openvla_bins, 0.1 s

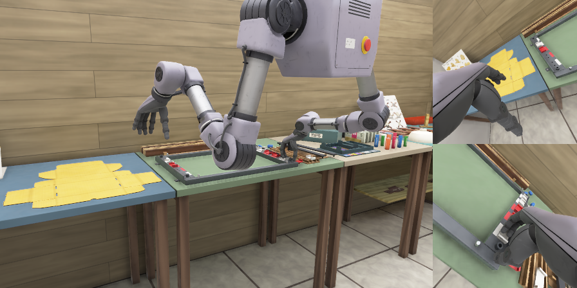R 363 65 1614, 1 98 21, -57 -17 81, 46, tips 15 15 124, 23 76 125, 5 76 124, -11 40 65, -27 38 59. L -201 -36 1090, 0 97 22, 67 17 -72, 96, tips 15 12 123, 26 -105 124, 5 -106 125, -16 -106 122, -40 -102 103. Base. Camera 462, 0 -98 -22

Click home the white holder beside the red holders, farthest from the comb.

128 124 128 128 128 128 103 128 130 128 128 125 128 128 125 127 128 128 128 128 128 128 128 128 128 128 128 128 255 128 128 128 128 128 128 128 128 128 128 128 128 128 128 128 128 128 128
